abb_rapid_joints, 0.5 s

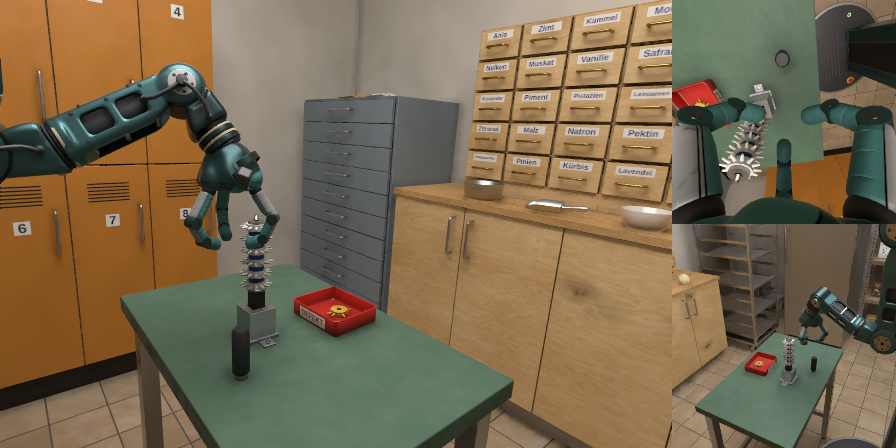R joints 12 -10 128 -22 -84 -149, 341 -100 202, -1 0 -100, -67 74 1, 45, tips 0 -32 138, 26 15 136, -26 15 136. Torso joints 811. Base. Camera 25 -658 391, 68 69 -23, 72 -69 4
MoveAbsJ [12.5,-10.4,127.8,-22.0,-83.9,-148.9], vmax, fine, tool0;
g_MoveTo 44.6;
Set_thumb [0.0,-32.2,138.4];
Set_index [25.8,14.9,135.8];
Set_middle [-25.8,14.9,136.0];
Set_torso [811.3];
Set_base [0.0,0.0,0.0];

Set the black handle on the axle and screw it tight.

MoveAbsJ [24.5,-12.4,109.0,-20.9,-61.9,-147.1], vmax, fine, tool0;
g_MoveTo 46.3;
Set_thumb [0.0,-31.8,136.7];
Set_index [26.4,15.7,136.1];
Set_middle [-26.5,15.7,136.3];
